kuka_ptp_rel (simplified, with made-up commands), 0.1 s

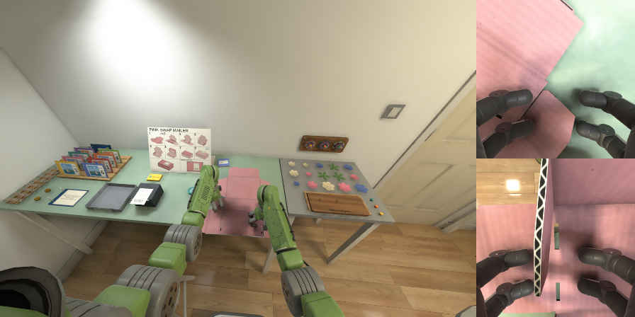R joints -14 5 30 64 138 123 61, 518 -90 0, 1 0 -100, 0 100 0, 45, tips 18 -31 131, 18 31 130, -18 31 130, -18 -31 130. L joints -3 29 16 49 142 115 0, 609 170 9, 0 0 -100, 82 58 0, 46, tips 18 31 131, 18 -31 130, -18 -31 131, -18 31 131. Torso joints 734. Base. Camera 113 6 789, 76 5 -65, 6 -100 0

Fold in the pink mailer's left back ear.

R: GRIP(55.1)
R: SET_index({index_x 0.0, index_y 1.0, index_z 0.0})
L: PTP_REL {A1 -0.52, A2 -2.54, A3 2.03, A4 2.33, A5 -1.50, A6 2.72, A7 -0.97}
L: GRIP(46.5)
